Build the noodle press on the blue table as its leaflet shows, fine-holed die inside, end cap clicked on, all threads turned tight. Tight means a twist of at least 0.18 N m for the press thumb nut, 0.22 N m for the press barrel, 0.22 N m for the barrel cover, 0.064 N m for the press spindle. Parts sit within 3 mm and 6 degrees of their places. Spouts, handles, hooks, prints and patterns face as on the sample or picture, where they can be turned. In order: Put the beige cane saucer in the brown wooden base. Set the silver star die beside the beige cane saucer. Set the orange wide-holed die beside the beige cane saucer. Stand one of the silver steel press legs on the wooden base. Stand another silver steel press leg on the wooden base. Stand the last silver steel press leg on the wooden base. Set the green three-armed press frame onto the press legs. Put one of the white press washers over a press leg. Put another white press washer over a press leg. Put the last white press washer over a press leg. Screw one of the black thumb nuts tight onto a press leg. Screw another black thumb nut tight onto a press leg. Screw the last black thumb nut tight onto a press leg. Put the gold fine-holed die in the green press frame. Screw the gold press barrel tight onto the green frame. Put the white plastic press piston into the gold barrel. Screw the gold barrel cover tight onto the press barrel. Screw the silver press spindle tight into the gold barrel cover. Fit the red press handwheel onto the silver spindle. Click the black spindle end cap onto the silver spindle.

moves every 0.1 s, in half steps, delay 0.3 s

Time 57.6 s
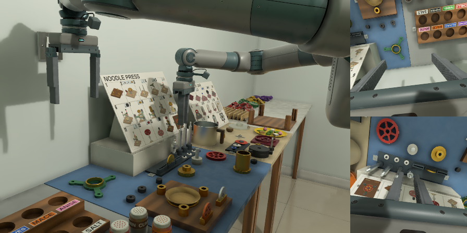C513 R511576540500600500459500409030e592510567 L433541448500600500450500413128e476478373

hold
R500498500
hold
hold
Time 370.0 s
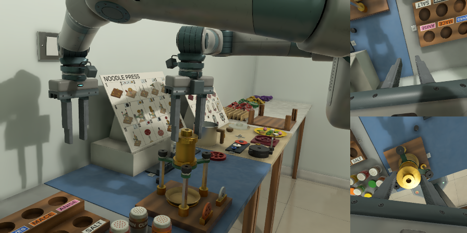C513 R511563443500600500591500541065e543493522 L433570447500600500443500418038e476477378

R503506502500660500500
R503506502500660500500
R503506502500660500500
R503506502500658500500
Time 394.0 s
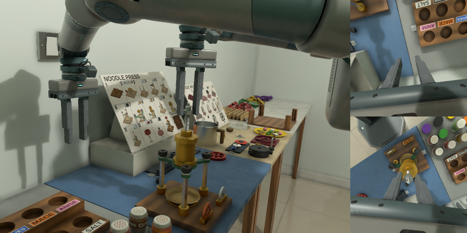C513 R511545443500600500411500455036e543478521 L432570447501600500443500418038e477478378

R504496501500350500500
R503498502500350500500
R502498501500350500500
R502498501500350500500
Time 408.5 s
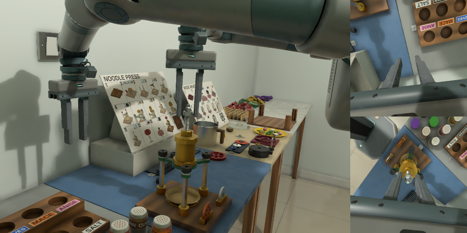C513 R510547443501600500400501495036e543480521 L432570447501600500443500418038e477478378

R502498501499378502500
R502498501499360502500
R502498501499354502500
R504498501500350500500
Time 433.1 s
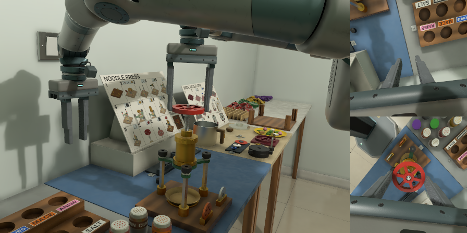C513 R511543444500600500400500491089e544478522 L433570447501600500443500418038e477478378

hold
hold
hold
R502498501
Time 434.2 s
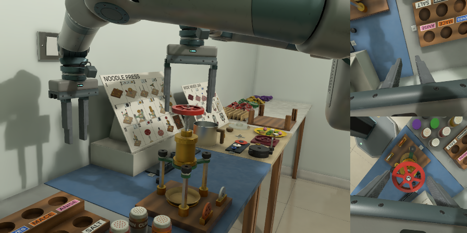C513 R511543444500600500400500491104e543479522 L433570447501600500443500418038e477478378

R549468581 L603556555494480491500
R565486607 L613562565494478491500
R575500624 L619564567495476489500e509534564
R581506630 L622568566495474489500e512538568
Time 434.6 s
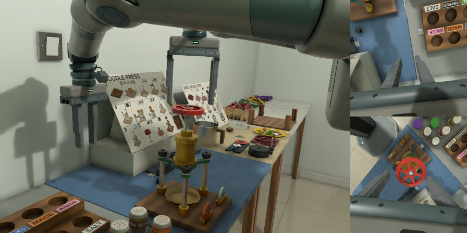C513 R513537447500600500400500491104e545475524 L441575452503600499449501414038e477479380

R580508632 L620566565495474489500e514540568
R581508630 L620566565496474488500e517544572
R580508632 L620566565496476488500
R581508630 L619566564498476489500
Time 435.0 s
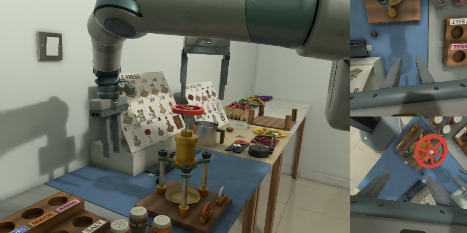C513 R524537466500600500400500491104e557476540 L458585462509600496460500408038e478483389

R580508632 L617566563498476489500
R579508629 L609562560498478489500
R576508627 L591550547500482490500
R572508619 L567536536500486493500
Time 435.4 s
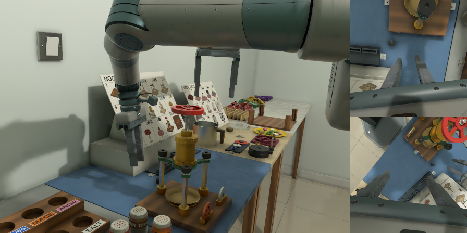C513 R534538484500600499400500491104e575478558 L474595471514599495471500404038e480489399

R560506597 L540522520
R545502569
R527500538 L507502500
hold
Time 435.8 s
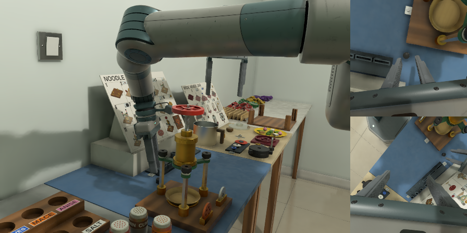C513 R545540504500600499400500491104e597482571 L489603479520598496481500402038e484496407

hold
hold
R501498498
hold
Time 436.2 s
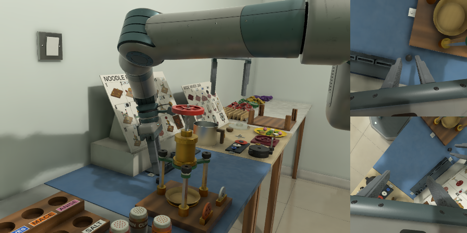C513 R551541513500600499400500491104e608483575 L491605481521598497483500401038e484497408

hold
hold
R499498494
R499496494
R499496494
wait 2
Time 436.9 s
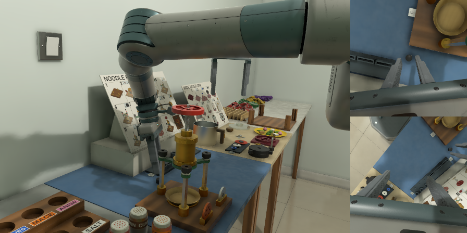C513 R551541513500600500400500491104e608483575 L491605481521598497483500401038e484497408

R501498496 L502504497
L502510497
L504522498
L504532498
L504538498
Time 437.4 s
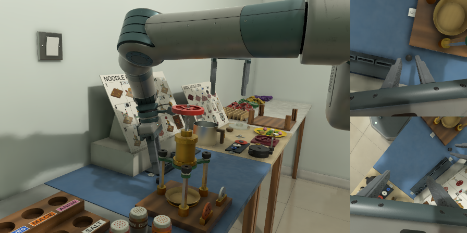C513 R551540513500600500400500491104e608483575 L491605481521598497483500401038e484497408

L504540498
L506536499e510526514
Re500496500 L504526498
hold
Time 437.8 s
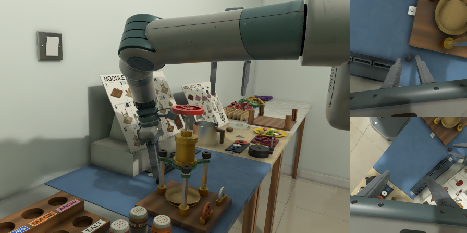C513 R551540513500600500400500491104e608483575 L492608481521598497483500401038e485500409

hold
hold
L502500497500500500462
hold
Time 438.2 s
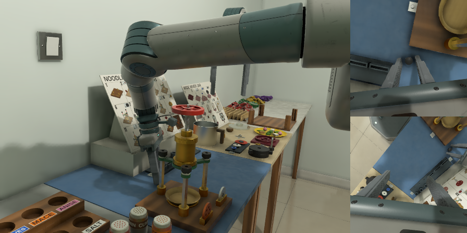C513 R551540513500600500400500491104e608482575 L492614481521598497483500401038e486503410

hold
hold
hold
hold
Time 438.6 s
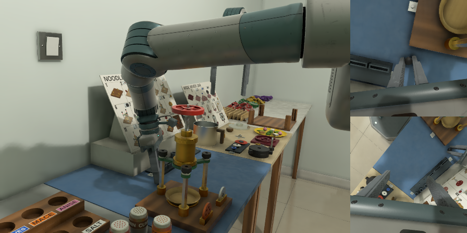C513 R551540513500600500400500491104e608482575 L492614481521598497483500401021e486503410

L499478497
L498452496
L500414490
L506384480
L515364471
L516352465e483396454
L519350465e488394453
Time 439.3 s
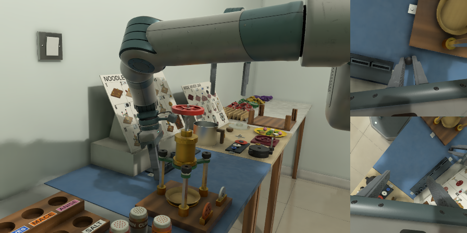C513 R551540513500600500400500491104e608482575 L492609481521598497483500401021e485500409

L519348462e493396454
L520348463e498398453
L521346461
L521346461
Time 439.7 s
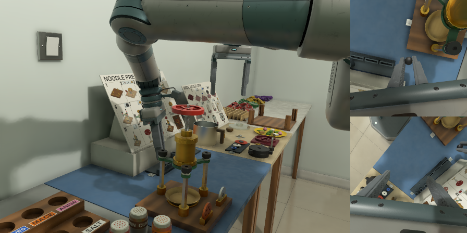C513 R551540513500600500400500491104e608482575 L494588476520598497483501401021e482484402

L521346461
L520348460e514412451
L521352459e517414451
L528368449
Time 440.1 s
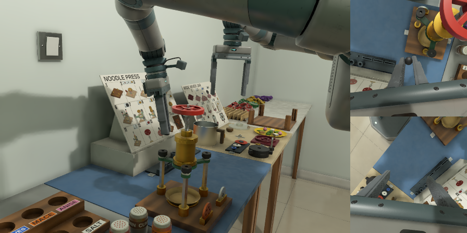C513 R551540513500600500400500491104e608482575 L497565471520598497483501401021e481467393

L537390435
L547426413
L553456398
L550480406e504478420
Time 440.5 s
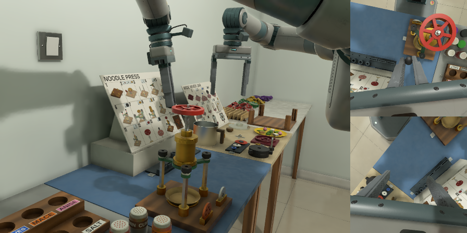C513 R551540513500600500400500491104e608482575 L499545466520598497483501401021e484453385

L539492425
L524498454
hold
hold
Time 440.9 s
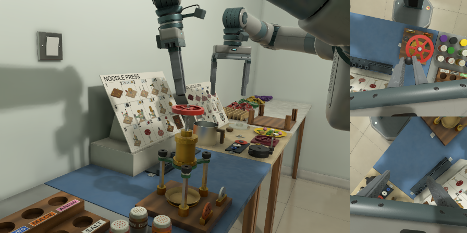C513 R551540513500600500400500491104e608482575 L507533452520598497483501401021e485446371

L503500495
hold
hold
hold
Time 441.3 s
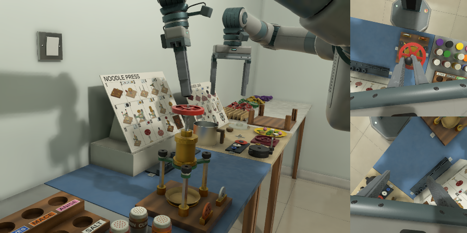C513 R551540513500600500400500491104e608482575 L510533446521598497483500401021e485445367

L501498498
L502502494
L505508486
L509514480
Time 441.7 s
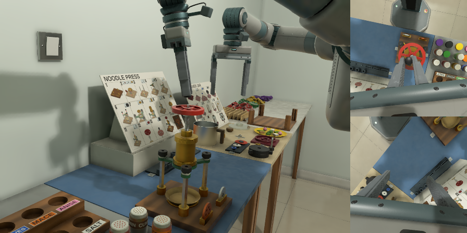C513 R551540513500600500400500491104e608482575 L510533446521598497483500401021e485445367

L509516480
L507516483
L505516489
L502516494
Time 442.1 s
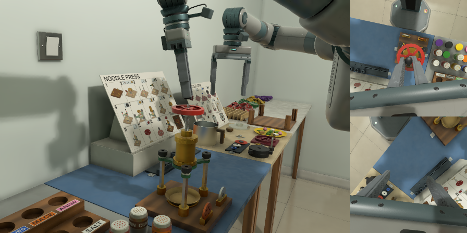C513 R551540513500600500400500491104e608482575 L510534445521598497483500401021e485446366

L502518497
L501518498
L502518497
L502518497
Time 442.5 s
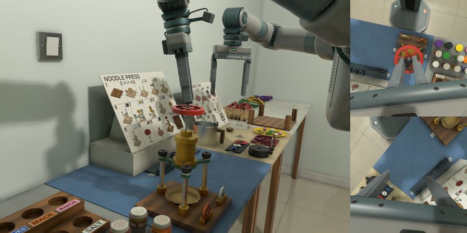C513 R551540513500600500400500491104e608482575 L511537443521598497483500401021e484447364

L502520497
L501520498
L501524498e496508509
Le496508509
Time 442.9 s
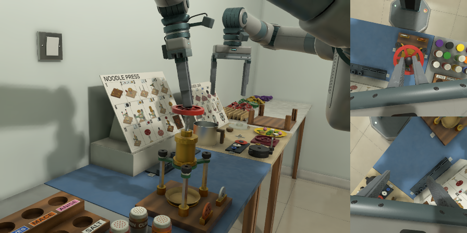C513 R551540513500600500400500491104e608482575 L511539443521598497483500401021e484449365

L502522497
L502520497
hold
hold
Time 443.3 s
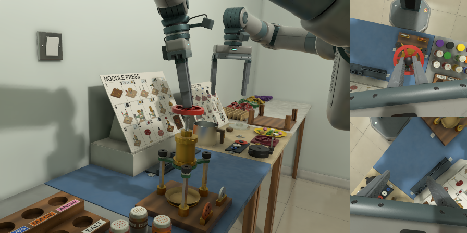C513 R551540513500600500400500491104e608482575 L511540443521598497483500401021e483449365

L502516497
L502512497
L502506497
L502502497
L502498497
L502496497
hold
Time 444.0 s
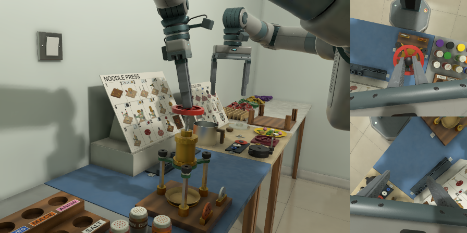C513 R551540513500600500400500491104e608482575 L511540443521598497483500401021e483449365

hold
hold
hold
L502496497500500500515
hold
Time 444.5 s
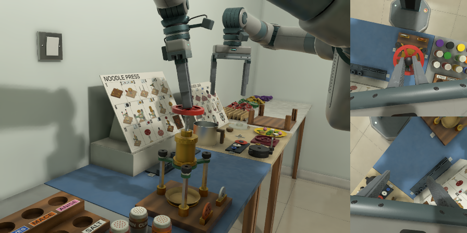C513 R551540513500600500400500491104e608482575 L511540443521598497483500401021e484449365

hold
L501498498
hold
hold
hold
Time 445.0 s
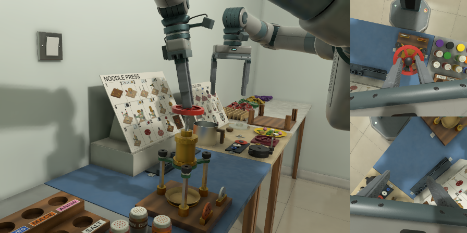C513 R551540513500600500400500491104e608482575 L511540443521598497483500401036e484449365

hold
L502484497
L501470496
L492450487501500503500
L482440473501500506500e515470467
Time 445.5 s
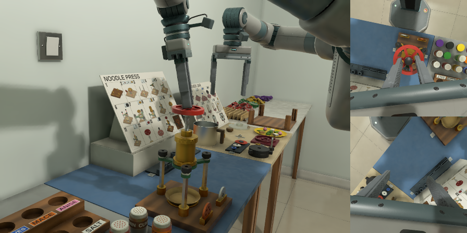C513 R551540513500600500400500491104e608482575 L511540443521598497483500401036e484449365

L463440448502500511500e518468437
L445450424503500517500e521474413
L432458405504500519500e522486394
L424464398503498521500e522494386
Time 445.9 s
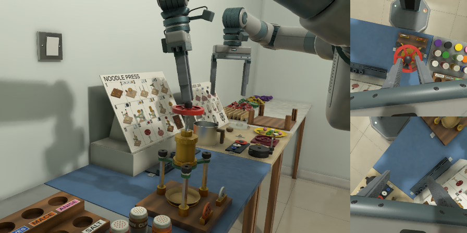C513 R551540513500600500400500491104e608482575 L510534442520598497483500401036e485446362

L424466398503500521500e525500389
L429468406503500521500e525504399
L444474423502500516500
L461482444501500513500
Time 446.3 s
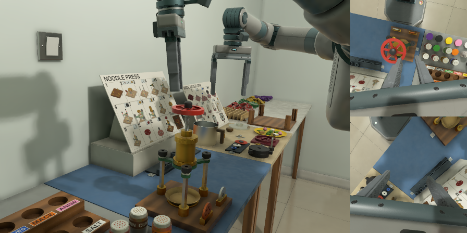C513 R551540513500600500400500491104e608482575 L501527430511599499483501401036e488442347

L476488467
L490494483
hold
hold
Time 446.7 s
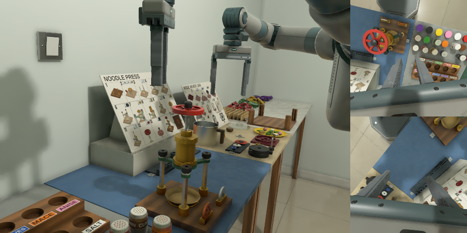C513 R551540512500600500400500491104e608482575 L491523417502600501483501401036e492443332

hold
hold
hold
L504498501
hold
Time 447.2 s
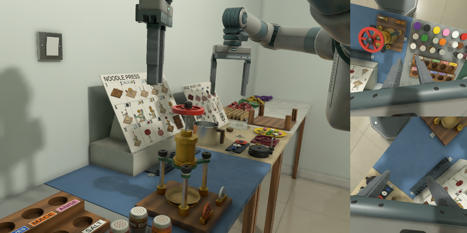C513 R551540513500600500400500491104e608482575 L489522415500600500483500401036e493444330

hold
hold
hold
hold
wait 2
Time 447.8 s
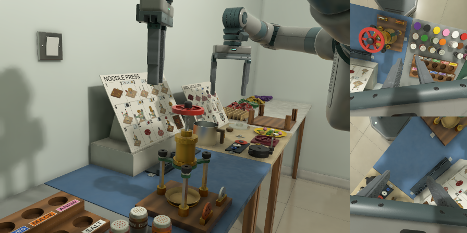C513 R551540513500600500400500491104e608482575 L489522415500600500483500401036e493443331

hold
hold
hold
hold
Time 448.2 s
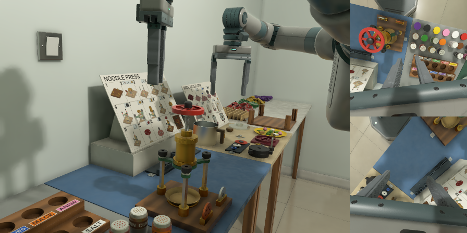C513 R551540513500600500400500491104e608482575 L489522415500600500483500401036e493443331

hold
hold
hold
hold
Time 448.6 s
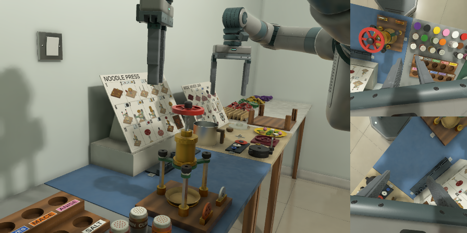C513 R551540513500600500400500491104e608482575 L489522415500600500483500401036e493443331

done
